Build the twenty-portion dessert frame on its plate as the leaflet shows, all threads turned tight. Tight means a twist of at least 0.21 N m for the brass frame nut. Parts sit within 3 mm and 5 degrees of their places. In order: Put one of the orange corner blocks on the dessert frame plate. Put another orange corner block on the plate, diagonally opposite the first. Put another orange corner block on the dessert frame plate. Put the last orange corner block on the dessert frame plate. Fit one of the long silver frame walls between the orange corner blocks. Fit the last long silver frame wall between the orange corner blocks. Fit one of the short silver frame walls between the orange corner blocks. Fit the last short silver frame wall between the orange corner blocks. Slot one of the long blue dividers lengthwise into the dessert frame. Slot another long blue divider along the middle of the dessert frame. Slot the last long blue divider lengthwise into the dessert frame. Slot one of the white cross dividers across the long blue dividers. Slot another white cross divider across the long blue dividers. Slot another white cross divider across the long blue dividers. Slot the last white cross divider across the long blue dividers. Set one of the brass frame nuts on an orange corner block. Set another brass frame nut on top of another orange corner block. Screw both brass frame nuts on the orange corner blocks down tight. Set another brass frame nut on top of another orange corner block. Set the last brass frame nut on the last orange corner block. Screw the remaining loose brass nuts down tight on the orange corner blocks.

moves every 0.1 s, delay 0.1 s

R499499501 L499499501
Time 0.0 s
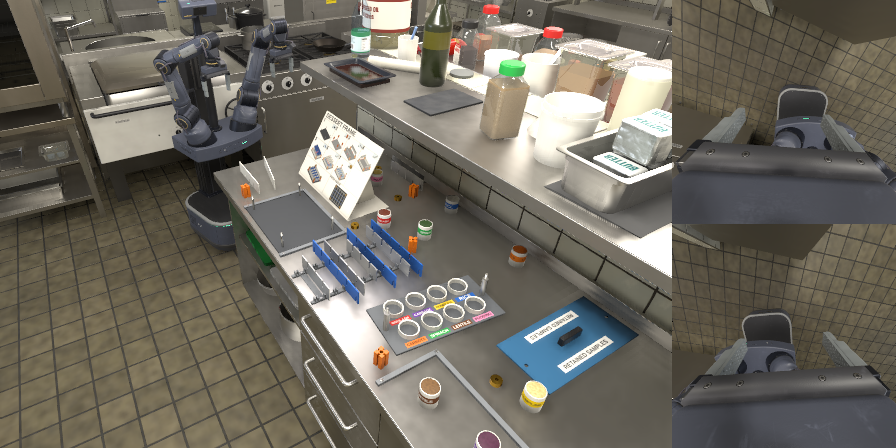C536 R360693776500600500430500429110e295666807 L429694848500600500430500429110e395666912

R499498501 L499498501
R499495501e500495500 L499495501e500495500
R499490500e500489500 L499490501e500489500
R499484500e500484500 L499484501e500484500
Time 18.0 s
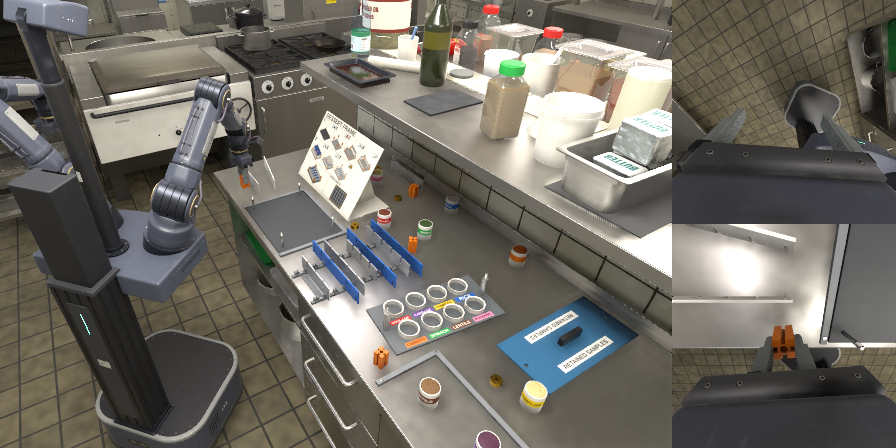C536 R406733648501600500557500418027e405625587 L249695631500600500600500499110e249611556

R513474476500502501500
R520488464500504500500
R523495460500504500500
R522498460499504500500
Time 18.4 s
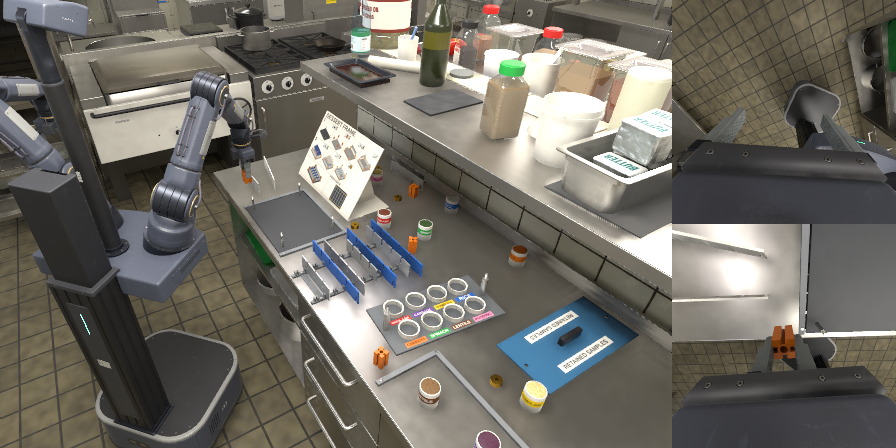C536 R413726635500600501554501416027e408618574 L249695631500600500600500499110e249611556

R519500465499504500500
R515501472
R510504482500501500500
R505506490500501500500
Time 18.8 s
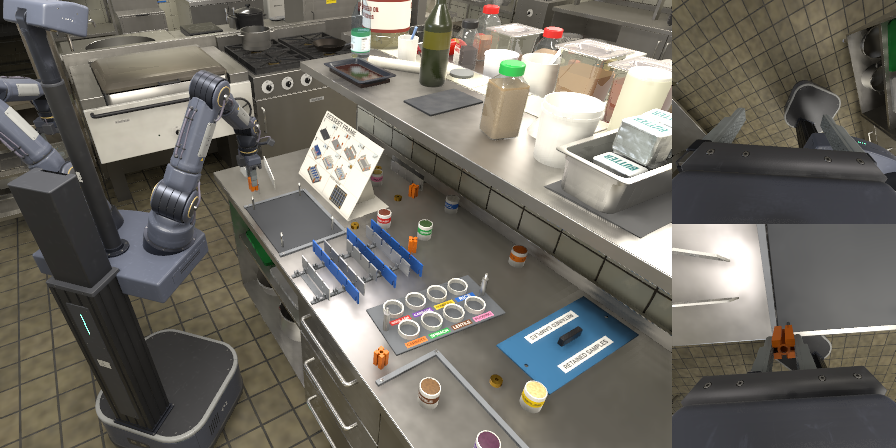C536 R420727623500600500550500414027e410615566 L249695631500600500600500499110e249611556

R502505496
hold
hold
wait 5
R496501497
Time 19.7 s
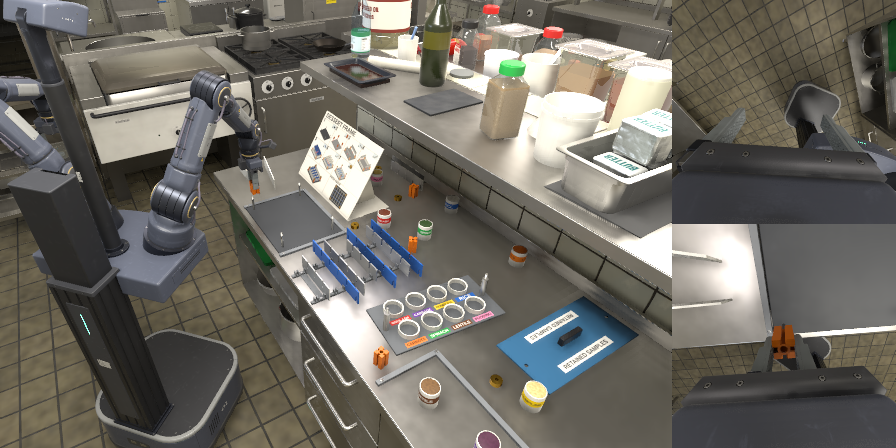C536 R421728622500600500550500413027e410615566 L249695631500600500600500499110e249611556

R492504496
R492505496
R494505497
R497505498
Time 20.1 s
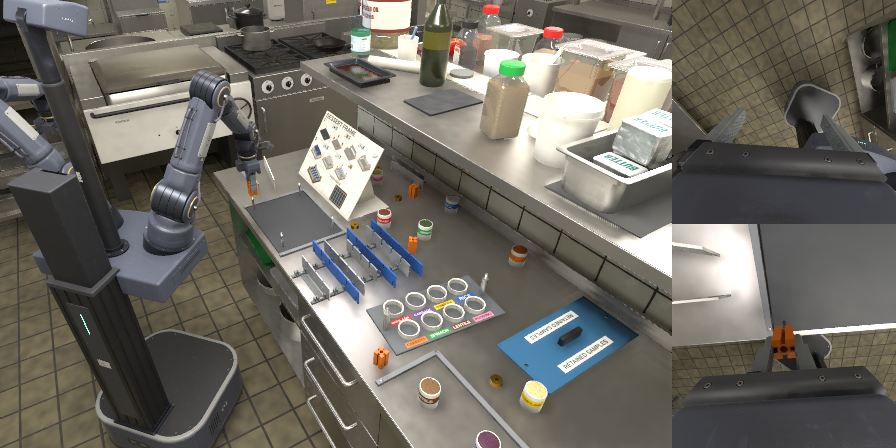C536 R418730621500600500550500413027e410615567 L249695631500600500600500499110e249611556

R499506499
R500509499
R500511499
R500515499
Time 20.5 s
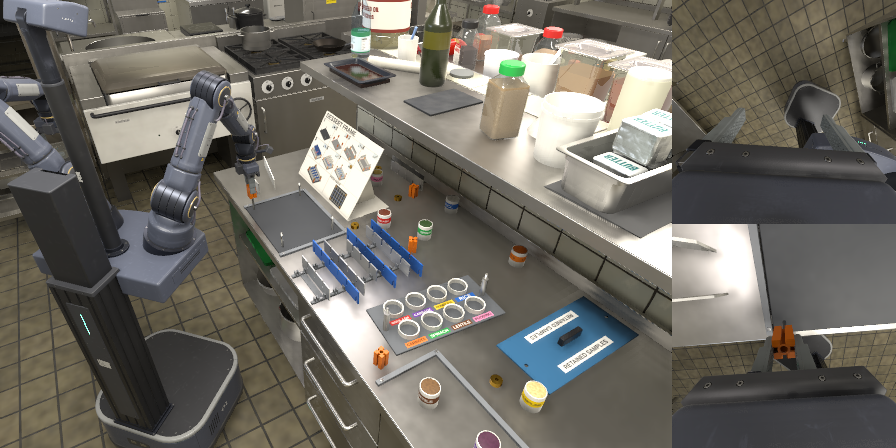C536 R417734621500600500550500413027e410617570 L249695631500600500600500499110e249611556

R500518499e505508511
R500519499501500499500e505509512
R500517499
R500514499
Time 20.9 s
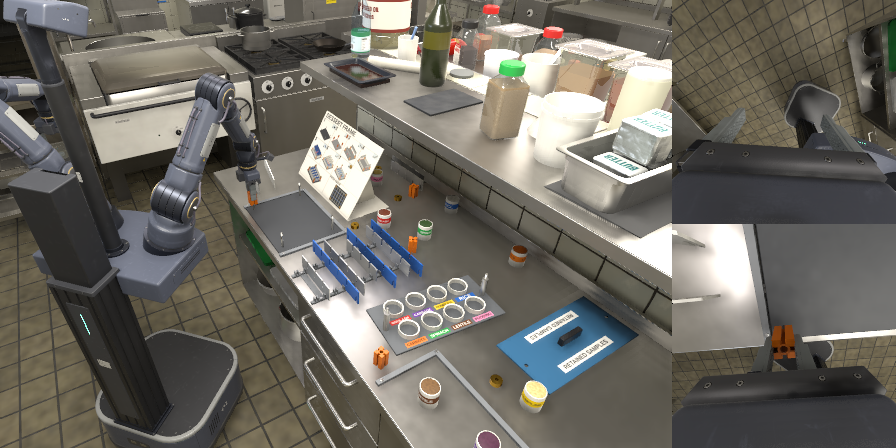C536 R417742621501600500550500413027e412620575 L249695631500600500600500499110e249611556

R500511499
R500508499
R500506499
hold
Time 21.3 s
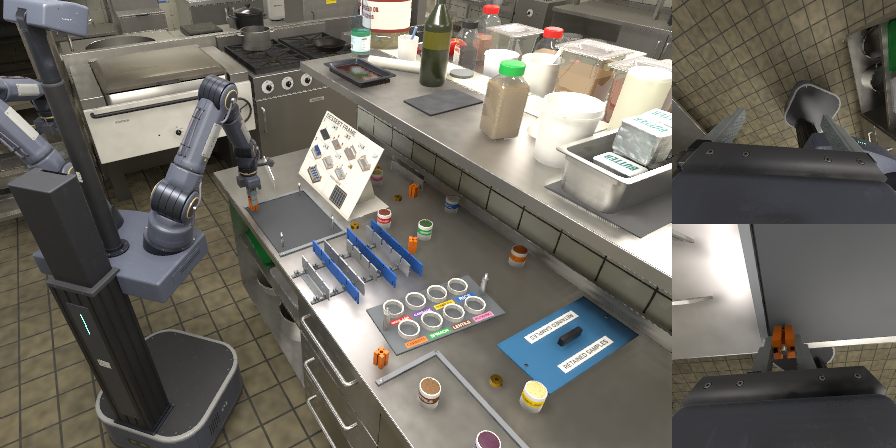C536 R418746621501600500550500413027e412622578 L249695631500600500600500499110e249611556

hold
R500500499
hold
R500500499500500500515
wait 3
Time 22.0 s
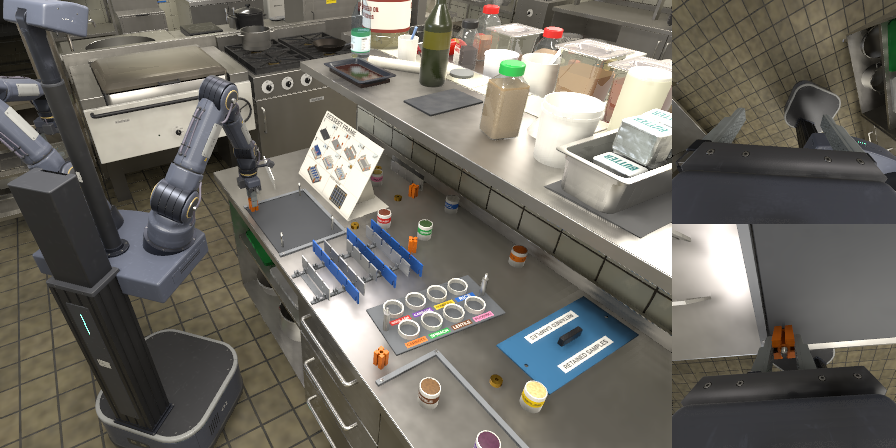C536 R418747621501600500550500413037e412623579 L249695631500600500600500499110e249611556

hold
hold
R500497499
R500489499
R500480499500500500508
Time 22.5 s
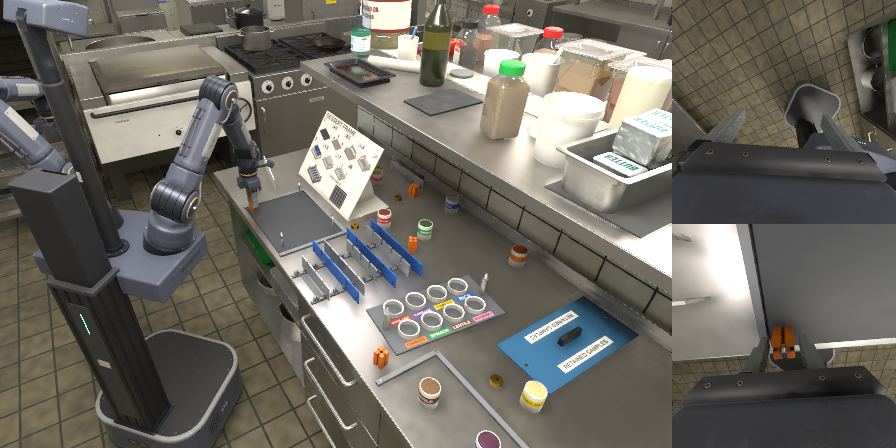C536 R418746621501600500550500413042e412622577 L249695631500600500600500499110e249611556

R503469497
R510463495501500499500
R526472490502500497500
R543485484503499494500
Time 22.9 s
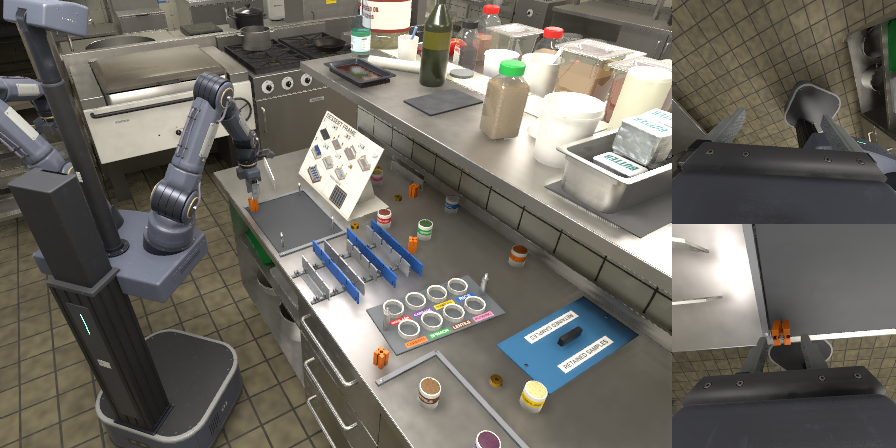C536 R421733620502600502550500413050e411616566 L249695631500600500600500499110e249611556

R551494481504499493500
R553496480505500493500
R553497479505500492500
R554497479505500492500
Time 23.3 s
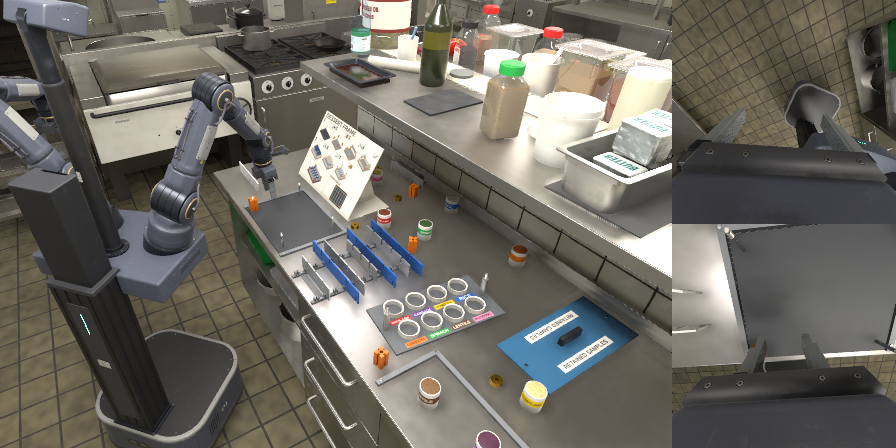C536 R443730612512599508551501414050e415615558 L249695631500600500600500499110e249611556

R553496480504500492500
R552496480504500492500
R552496480505499492500
R552497480505500492500
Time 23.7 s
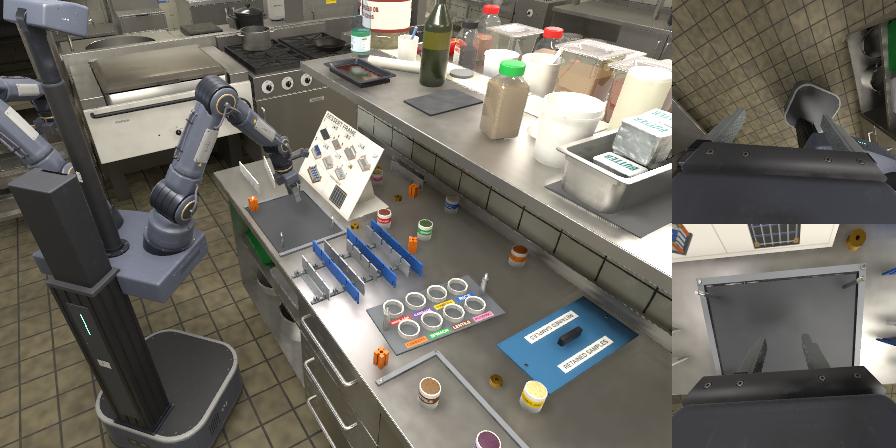C536 R466729603523596514551501414050e419616553 L249695631500600500600500499110e249611556

R552497480505500492500
R553496481504500492500
R552496481504500493500
R553496480505500492500
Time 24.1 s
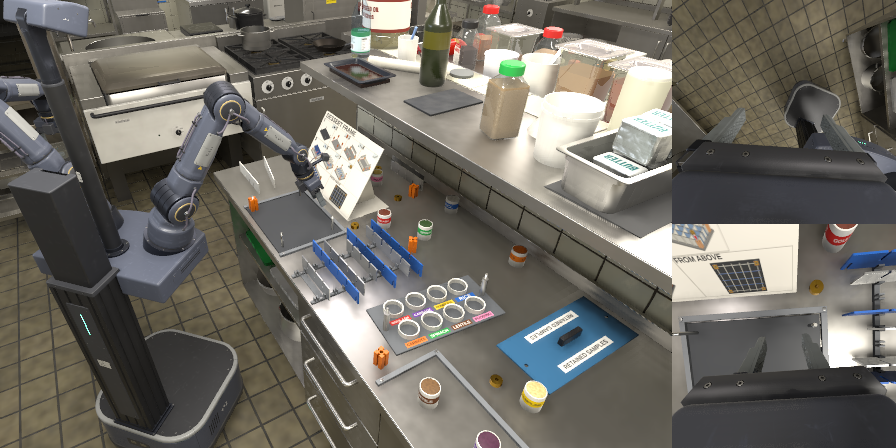C536 R489728595534592521551501414050e426619549 L249695631500600500600500499110e249611556

R551496480505499492500
R551496480505500492500
R551496480505500492500
R551495480504500492500
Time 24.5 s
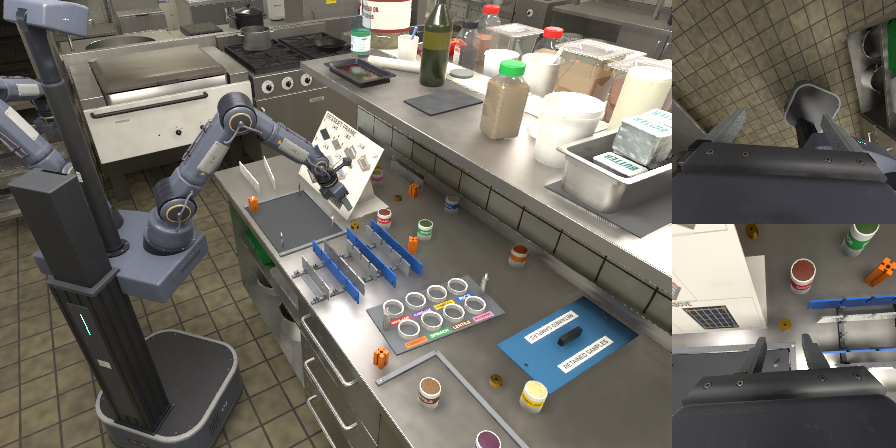C536 R512727586543586527552501415050e435626542 L249695631500600500600500499110e249611556

R552495479504500492500
R551496481505499492500
R550496481505499492500
R551495480505500492500
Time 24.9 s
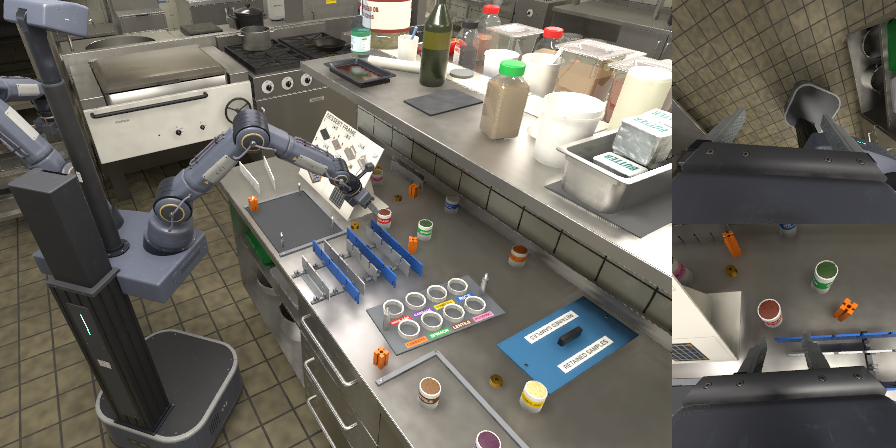C536 R535725578553578533553500415050e445637533 L249695631500600500600500499110e249611556

R549495482505500493500
R546496483504500493500
R540496485503500493500
R533496487503500494500
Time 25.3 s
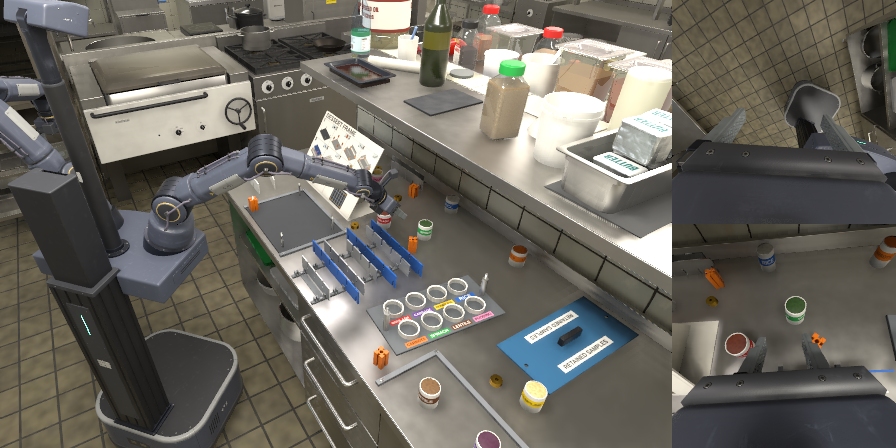C536 R557724569560570538553500415050e453652527 L249695631500600500600500499110e249611556

R523497492503500496500
R515498494502500497500
R507498497
hold
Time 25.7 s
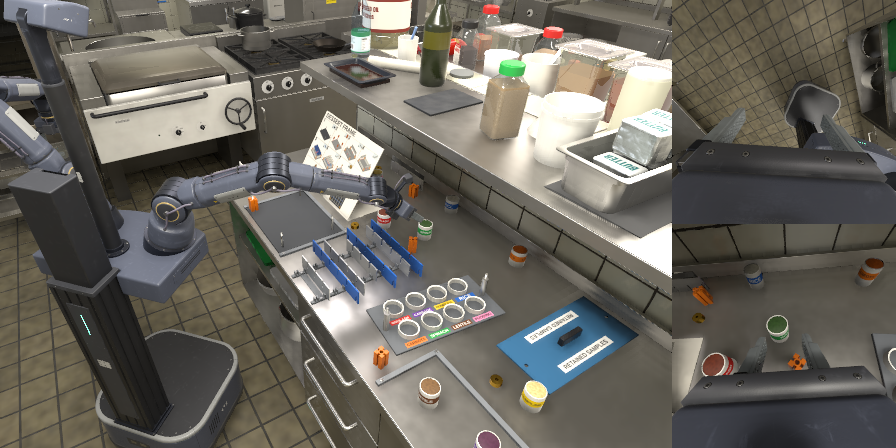C536 R566723566564566540553500415050e456659526 L249695631500600500600500499110e249611556

hold
hold
hold
hold
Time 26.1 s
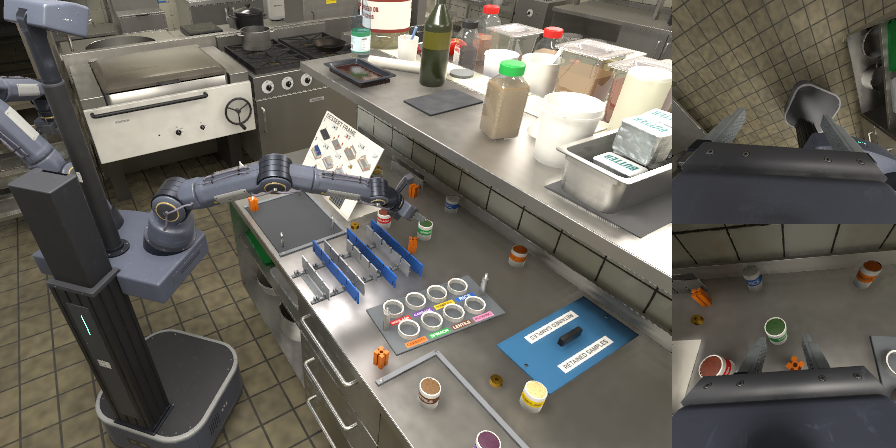C536 R566723566564566540553500415050e456659526 L249695631500600500600500499110e249611556

hold
R498498501
hold
R498498501
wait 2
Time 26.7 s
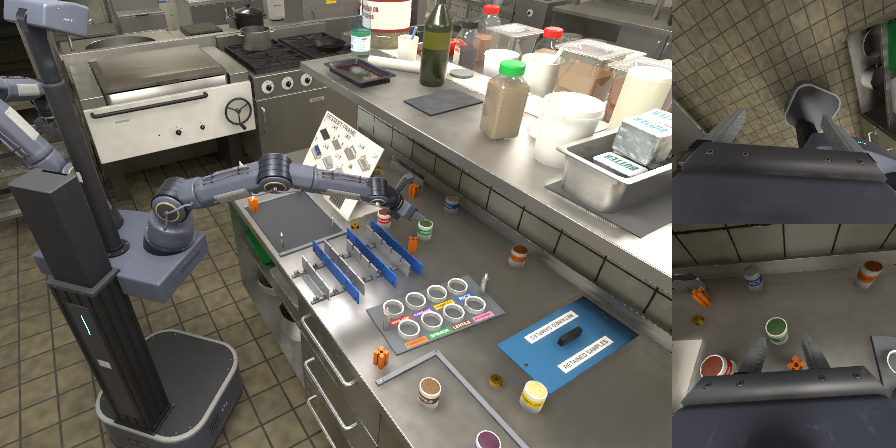C536 R566723566564566540553500415050e456659526 L249695631500600500600500499110e249611556

hold
B499498503
B494491511
B488481523
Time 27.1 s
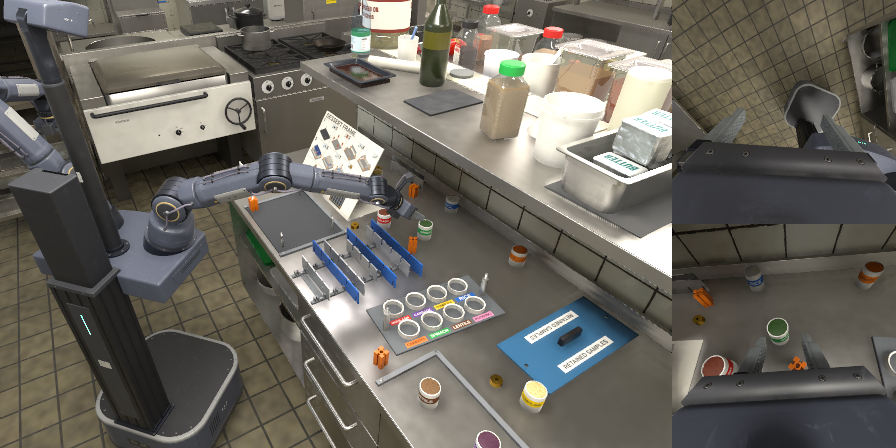C536 R566722569564566541554500416050e458659527 L248695629500600500600500501110e250611554

B483471534
B479463544
B474455554
B472450559
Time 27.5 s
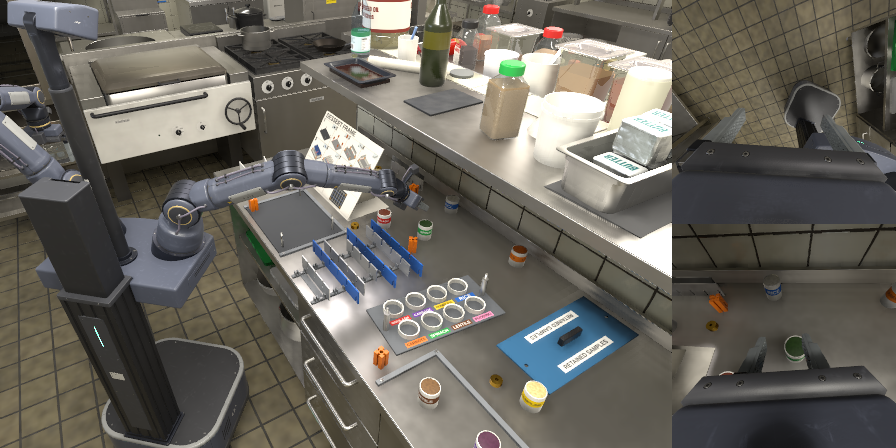C536 R573722587558565549565500424050e471659531 L250695604500600500599500514110e262611530

B470446564
B469444567
B468443568
B470445565
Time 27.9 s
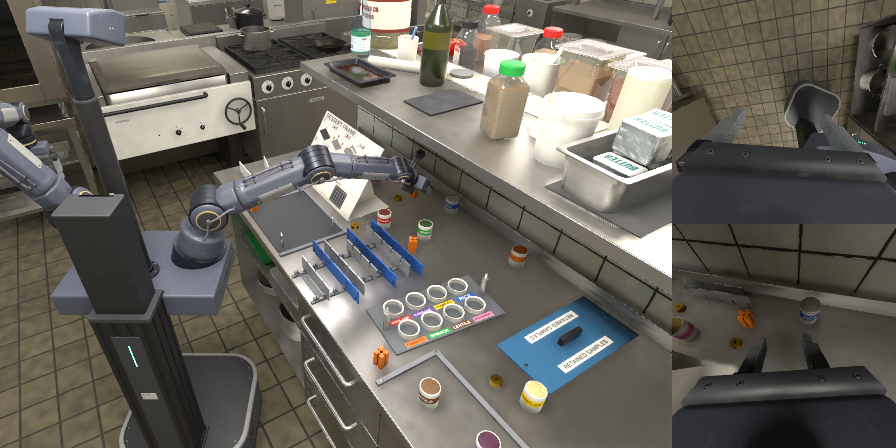C536 R579722616546566560579500438050e489659541 L259695568500600500594500533110e285611498

L500500500 B472450560
B474455554
B478462546
B483470537
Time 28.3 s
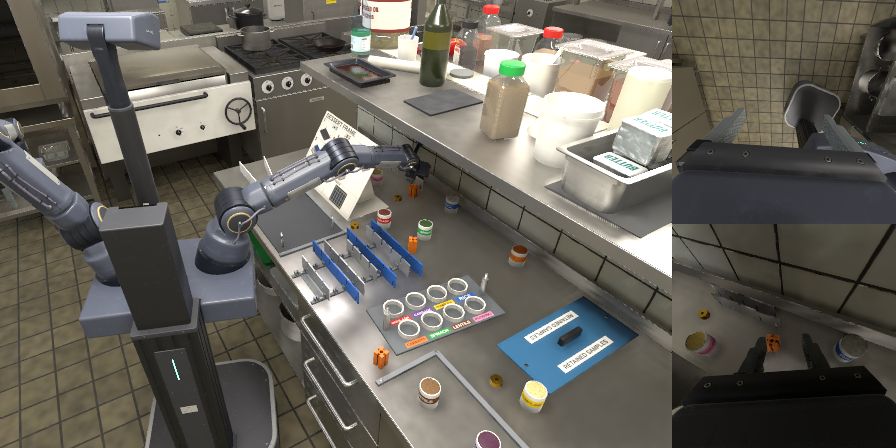C536 R579722640536566566588500452050e503659552 L271694540500600501588500548110e308611476

B488479525
B494490512
hold
hold
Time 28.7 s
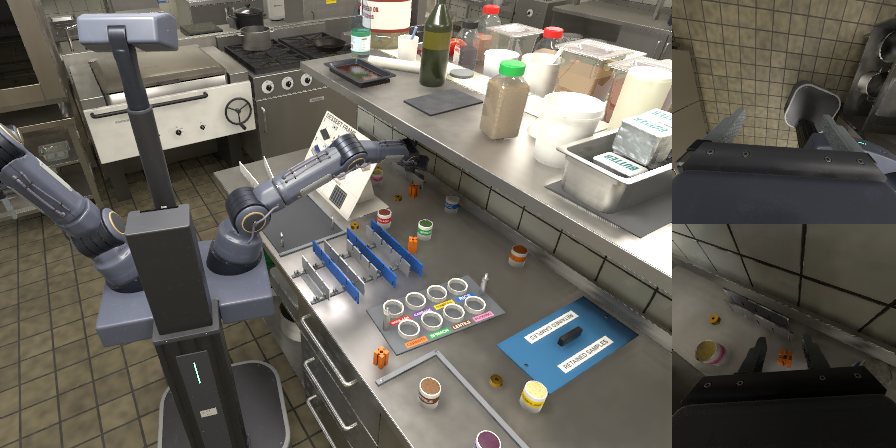C536 R578722648533566568590500457050e506658555 L276695533500600500585500553110e315611471

hold
hold
hold
hold
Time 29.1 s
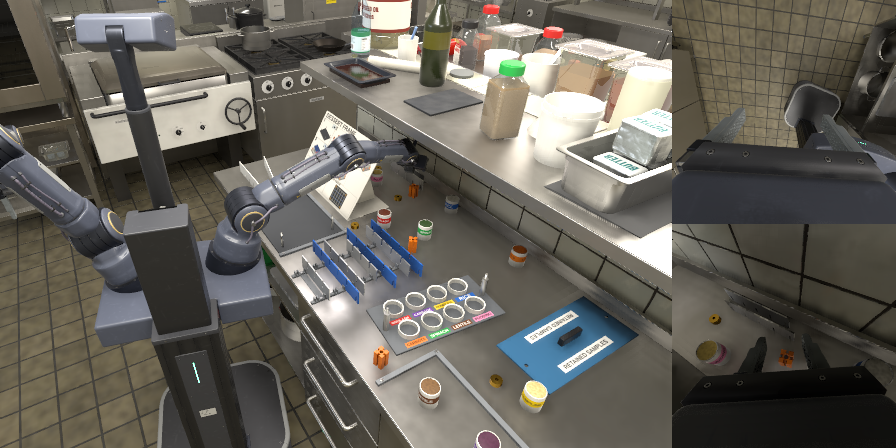C536 R578723648533566568590500457050e506659556 L276695533500600500585500552110e315611470

R499498499
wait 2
R499504500
R498510500
R498515500
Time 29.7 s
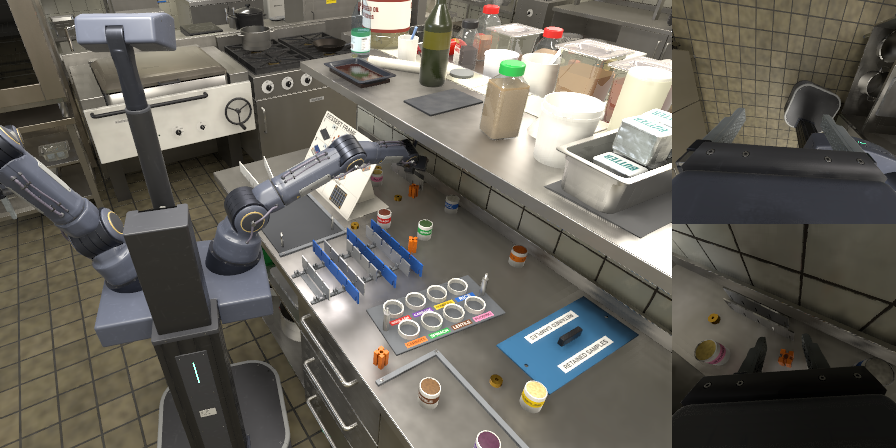C536 R578725648533566568590500457050e507660556 L275695533500600500585500552110e315611471

R499516500
R499513500
R499508500
R499504499
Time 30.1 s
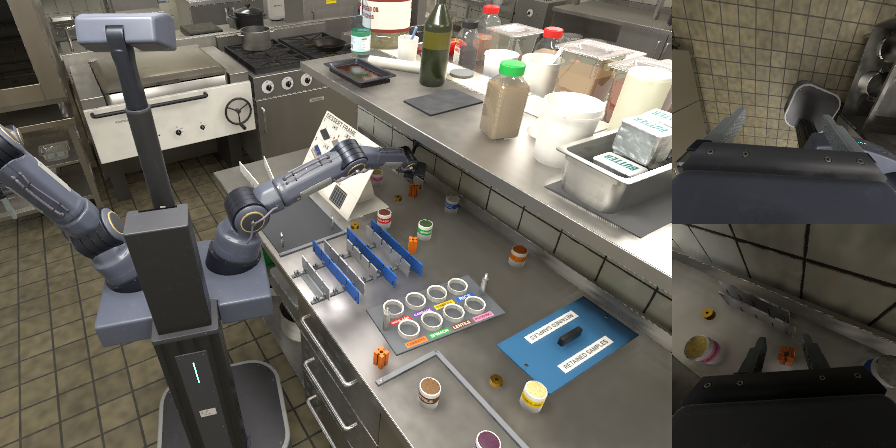C536 R578731649533566568590500457050e508664556 L275695533500600500585500552110e315611471

hold
hold
R499499499
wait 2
R499506499
R500513499
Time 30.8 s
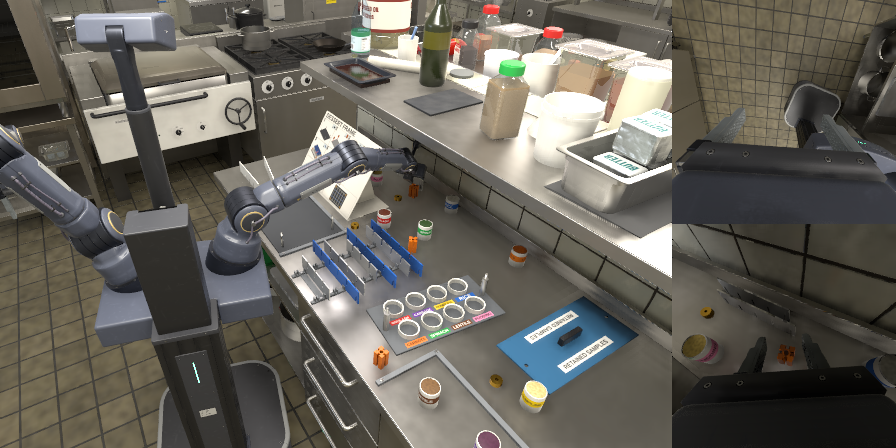C536 R578732649533566568590500457050e508665556 L275695533500600500585500552110e315611471

R500519499
R499521499
R499521499
R500520499
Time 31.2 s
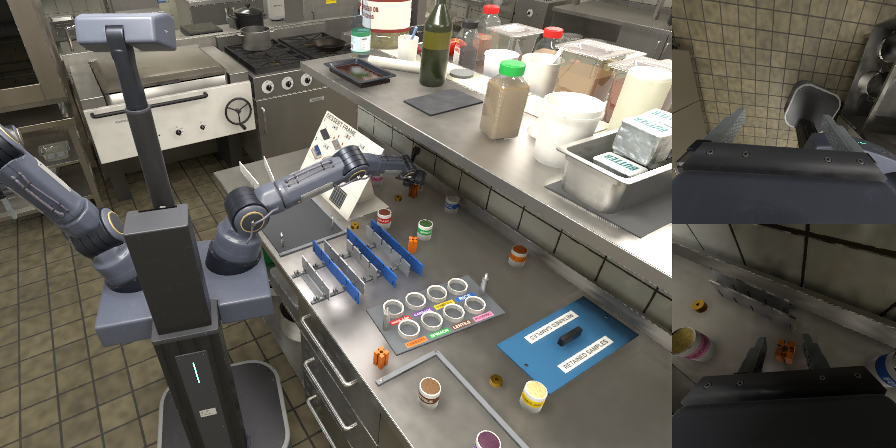C536 R578741649533566568590500457050e509671557 L275695533500600500585500552110e315611471

R500516499
R499511499
R499506499
hold
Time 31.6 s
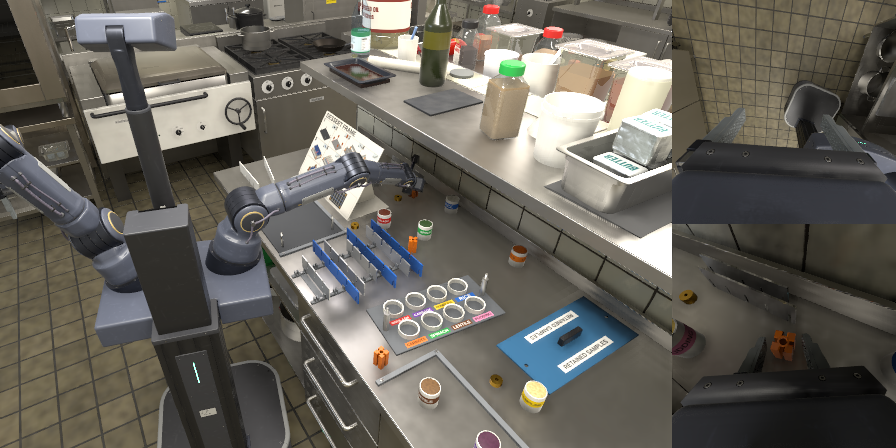C536 R578748649533566568590500457050e510675557 L275695533500600500585500552110e315611471

hold
R499498499500500500469
hold
hold
hold
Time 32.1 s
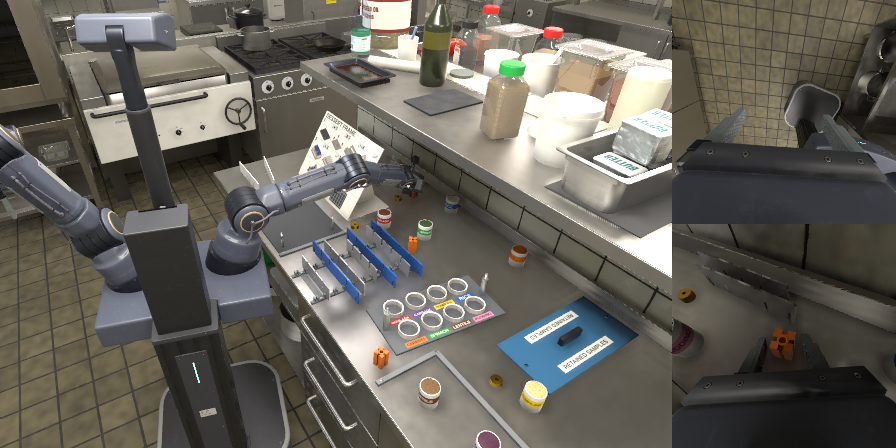C536 R578748648533566568590500457035e510675557 L275695533500600500585500552110e315611471

hold
hold
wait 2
R499489499
R499478498
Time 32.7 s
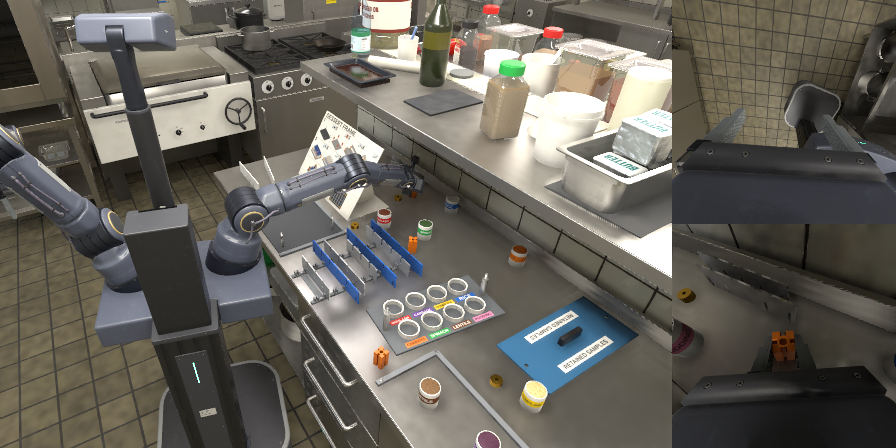C536 R578748648533566568590500457028e510674557 L275695533500600500585500552110e315611471

R498466496
R496462491499502501500
R492466475497505504500
R486477460495508507500
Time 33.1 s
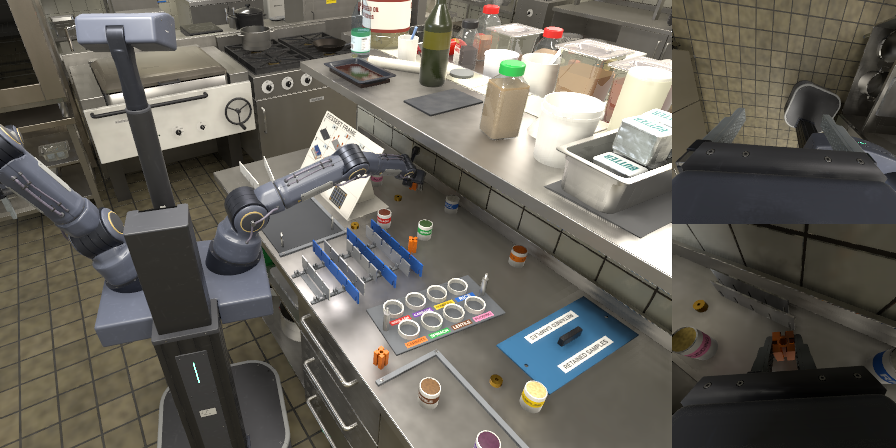C536 R577734646534567567589501455028e507659554 L275695533500600500585500553110e315611471

R483483451493510509500
R480486449493511510500
R478488448492514511500
R475490449492517513500
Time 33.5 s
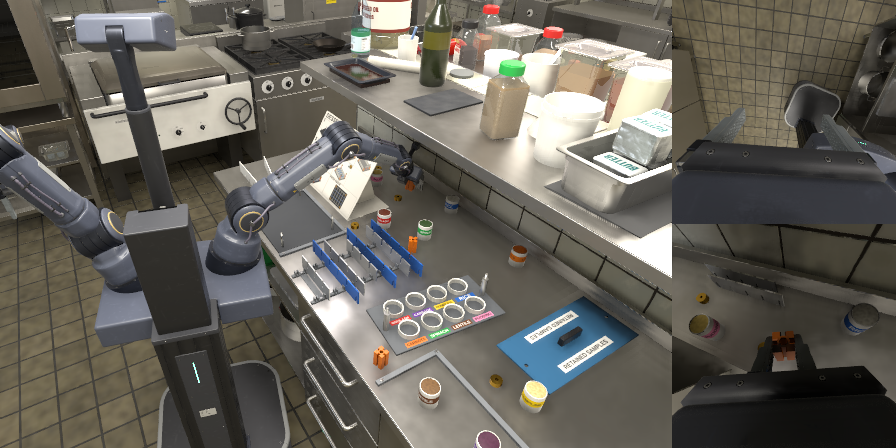C536 R569727625534577554580507440028e498639547 L275695533500600500585500552110e315611471

R472491452491520515500
R471493455491523516500
R471495460491524515500
R470496463491525514500
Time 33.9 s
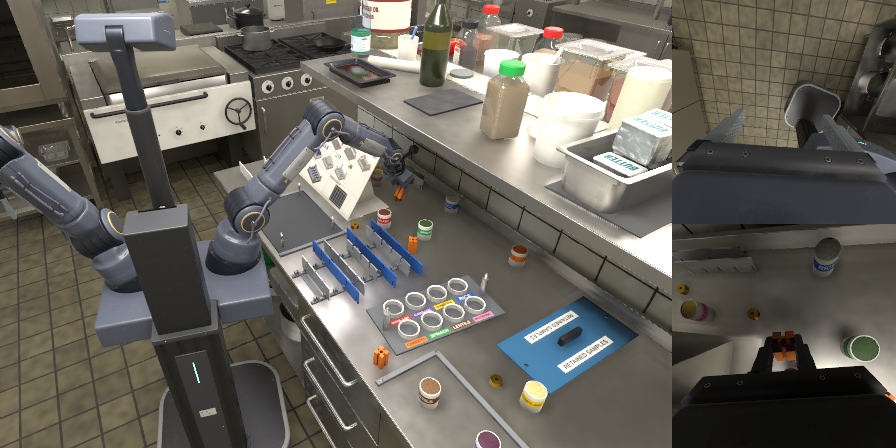C536 R557723605529589534555513418028e486626547 L275695533500600500585500553110e315611471

R469496466491526513500
R469497469490527511500
R468498472490528508500
R467498474490528505500
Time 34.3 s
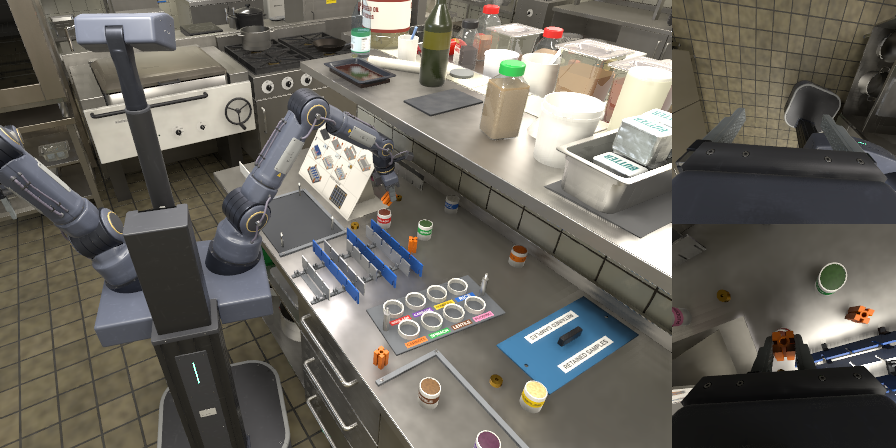C536 R544722590522597511516508402028e477620548 L275695533500600500585500552110e315611471

R466498477490528502500
R464499480490529499500
R463500483490528496500
R464500486491527493500e490495499
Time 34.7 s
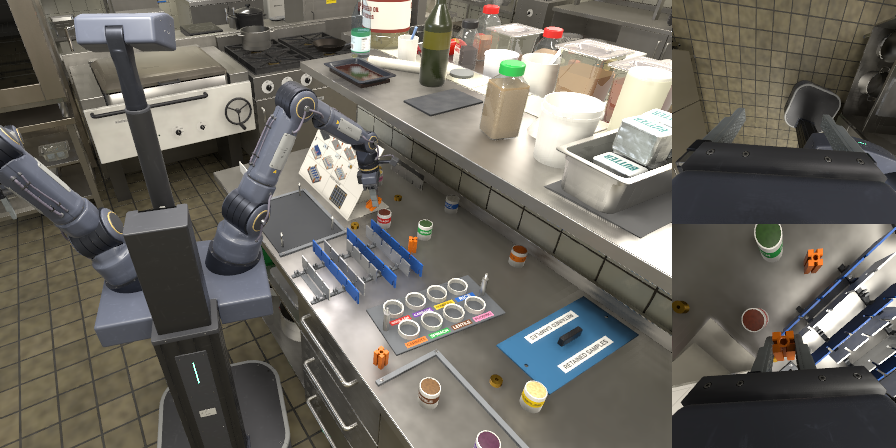C536 R529722581521597488474494404028e469615548 L275695533500600500585500552110e315611471

R464501490491526491500
R464503494490526489500
R464504500489524486500
R465504505488522484500
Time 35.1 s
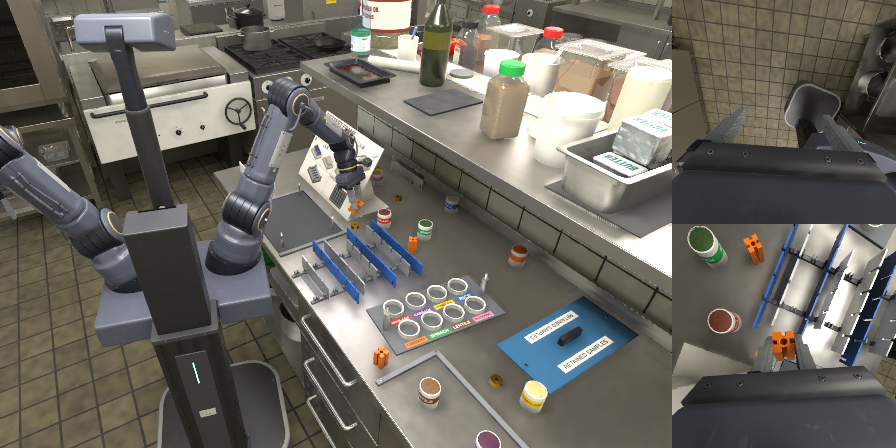C536 R513723577526590465438488423028e466616553 L275695533500600500585500552110e315611470

R468505509488519483500
R473505512489515484500
R478505512491511486500
R483504511493508489500
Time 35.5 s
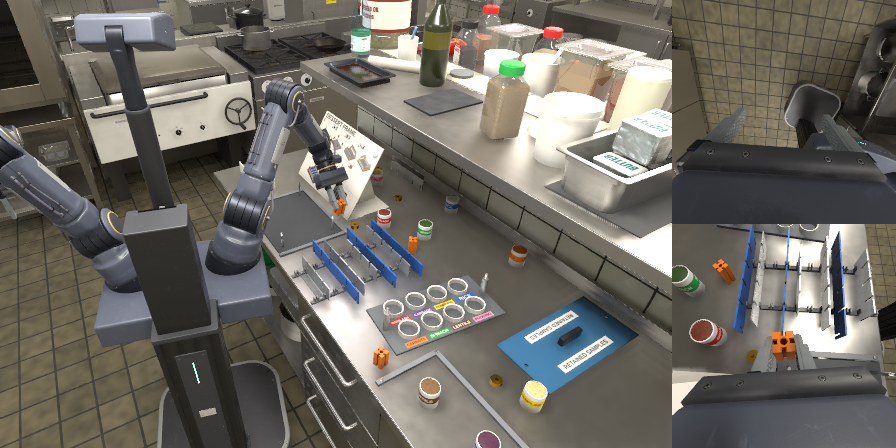C536 R500725582535574443418495443028e460623570 L275695533500600500585500552110e315611470

R488503508495506492500
R492502504497504495500
R496501501
hold
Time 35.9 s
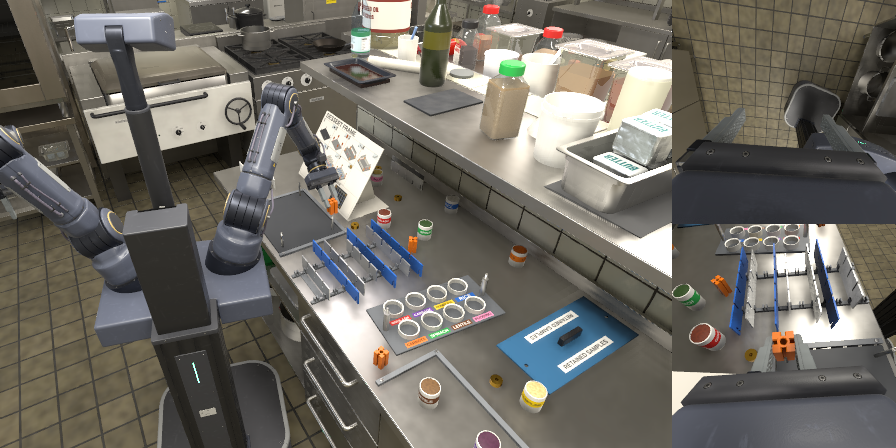C536 R495726585538566435414500450028e457627577 L275695534500600500585500552110e315611470

R500499499500500500500
hold
hold
hold
hold
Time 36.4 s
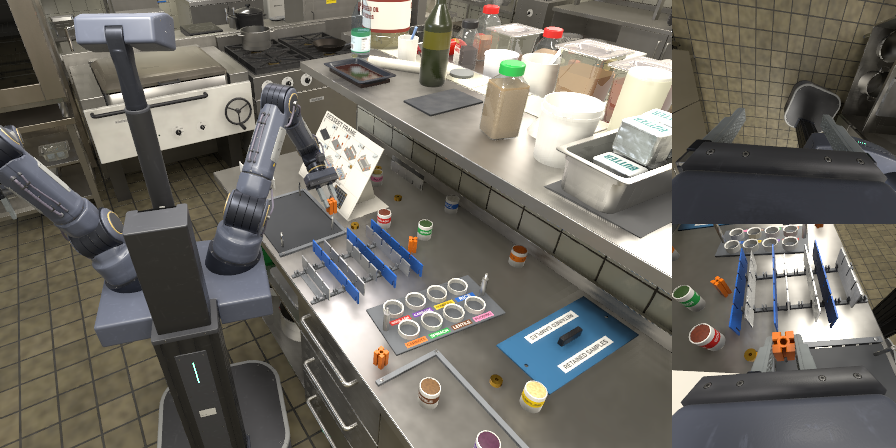C536 R495726586538566435413500450028e457627577 L275695533500600500585500553110e315611471

hold
R502500498
hold
R501500499
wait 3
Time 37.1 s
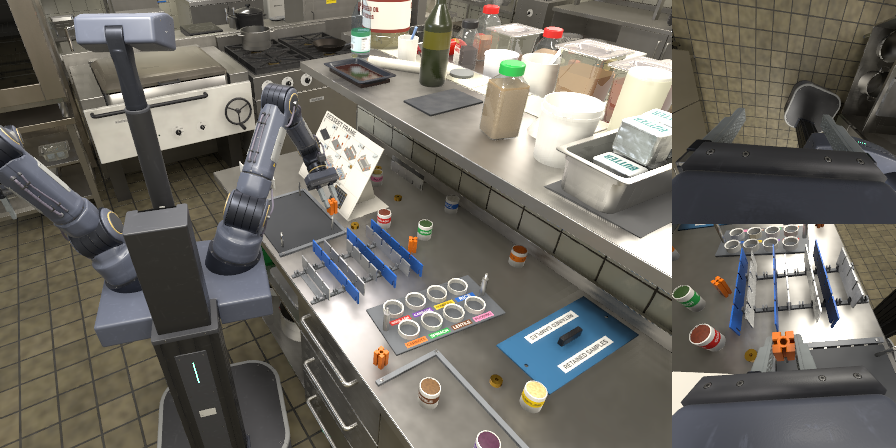C536 R496726585538566435413500450028e457627577 L275695533500600500585500552110e315611471

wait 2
R500500499499500500500
R500502500498500499500
R500504500497500498500
R500505500497500498500
R500504500
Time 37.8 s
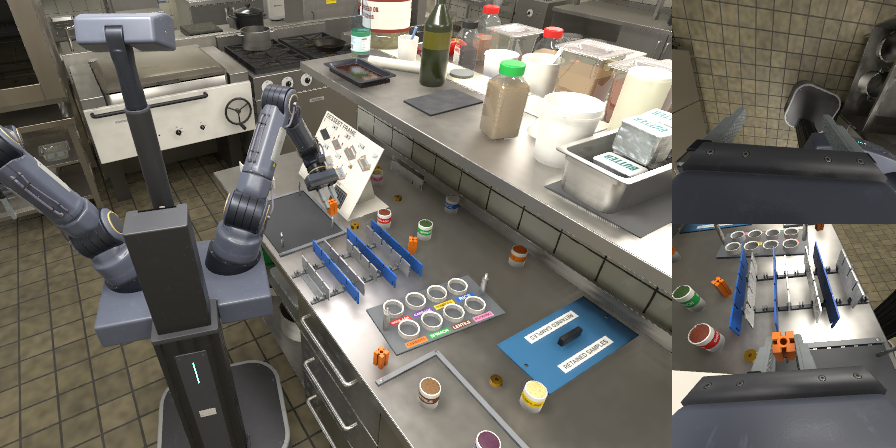C536 R496728586539563433413500450028e456630580 L275695533500600500585500552110e315611471

R500504499
R500505499
R500505499
R500505499
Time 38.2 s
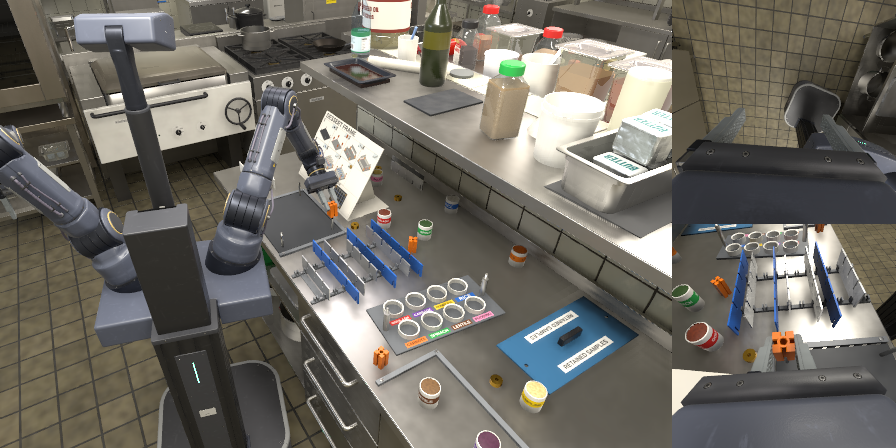C536 R496730586539562432413500450028e456631582 L275695533500600500585500552110e315611470

R500505499
R500505499
R500505499
R500505499
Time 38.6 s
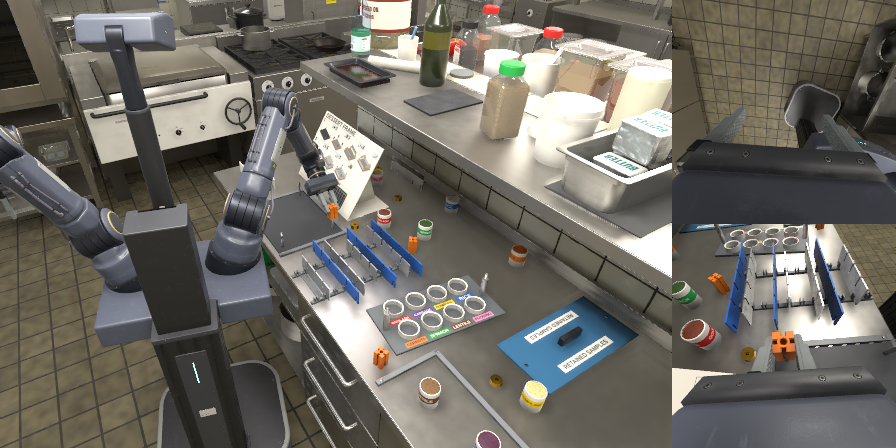C536 R496733586539562432413500450028e456633583 L275695533500600500585500552110e315611471

R500505499
R500505499
R500505499
R500505499
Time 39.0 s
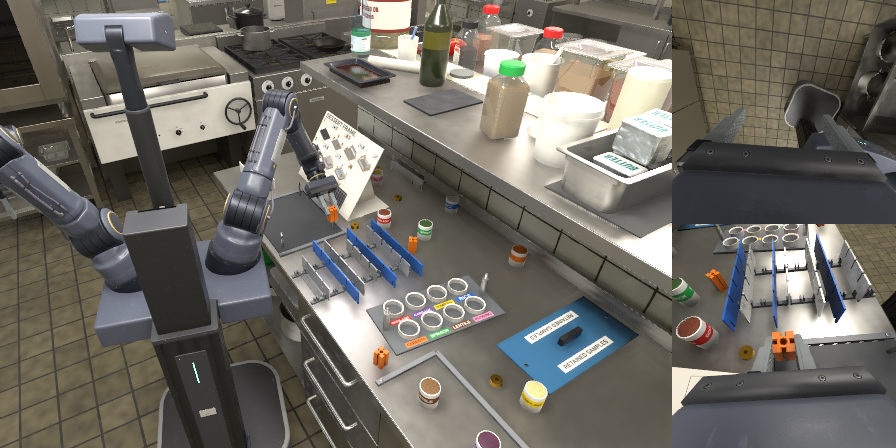C536 R496735586539562432413500450028e456634585 L275695533500600500585500552110e315611471

R500505499
R500505499
R500505499
R500505499
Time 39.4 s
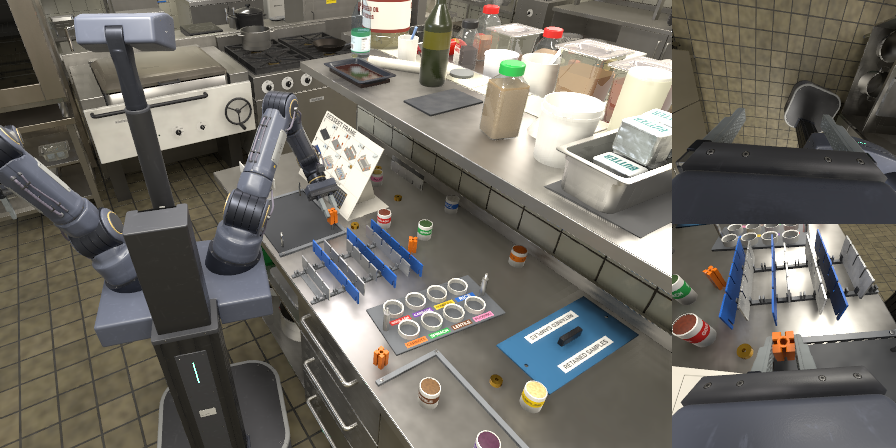C536 R496738586539562432413500450028e456636586 L275695533500600500585500552110e315611471

R500505499
R500505499
R500505499
R500505499
